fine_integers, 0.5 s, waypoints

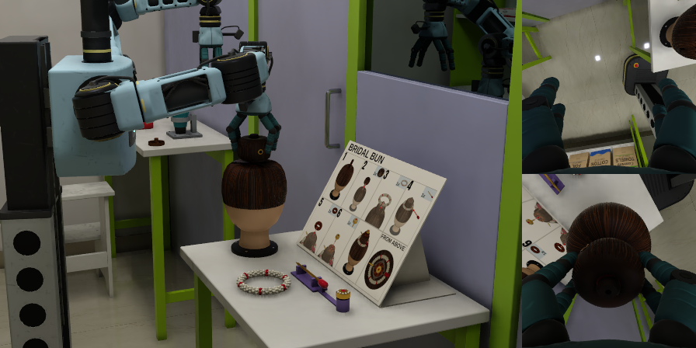R 410 107 271, 0 0 -100, -91 42 0, 67, tips 19 -42 131, 19 41 131, -19 43 131, -19 -44 131. L 329 395 409, 0 0 -100, 0 -100 0, 112, tips 19 66 131, 19 -66 131, -19 -66 131, -19 66 131. Base. Camera 178 -1694 665, 13 96 -25, 99 -14 0
40986,10735,27089,-16938,26430,31,6680,1872,-4178,13138,1857,4122,13132,-1857,4303,13125,-1857,-4413,13128,32869,39527,40910,31388,1,-34,11170,1858,6610,13105,1857,-6607,13105,-1857,-6608,13104,-1857,6614,13101,0,0,0

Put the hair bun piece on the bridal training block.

40984,10761,25929,-16944,26415,44,5817,1871,-4975,13137,1907,4322,13233,-1807,4305,13225,-1807,-4215,13228,32866,39531,40920,31399,2,-19,11170,1858,6610,13105,1857,-6607,13105,-1857,-6608,13104,-1857,6614,13101,-1,-12,0
